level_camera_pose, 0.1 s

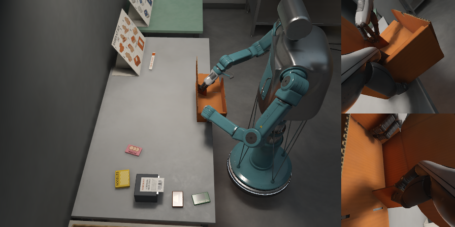R 180 1427 1431, -39 91 12, -64 -18 -74, 0, tips 12 40 123, 22 50 126, 5 53 126. L 194 1463 1214, 0 100 6, 0 6 -100, 28, tips 15 -32 124, 21 -74 125, 4 -75 125. Base. Camera 1485, -1 76 65, 100 2 0
R545857608461591512436482426000t500500500i500500500m500500500 L549866554500600506500506400028t500500500i500500500m500500500 B500500500

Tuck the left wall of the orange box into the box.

Rt505525488i497479490m500490495 L549866553500600507500507400000t504469486i499522494m500512497
